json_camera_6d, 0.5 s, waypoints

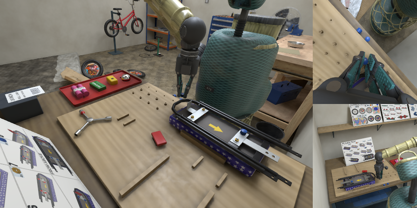R 110 -53 673, -5 83 56, 96 19 -20, 13. Camera 415, 5 -83 -56
{"arm": {"position": [0.110, -0.053, 0.673], "rotation": [0.276, -0.529, 0.803, 0.960, 0.194, -0.202], "gripper": 0.013}}

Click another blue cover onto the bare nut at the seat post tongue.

{"arm": {"position": [0.148, -0.055, 0.580], "rotation": [0.451, -0.491, 0.745, 0.892, 0.285, -0.352], "gripper": 0.009}}
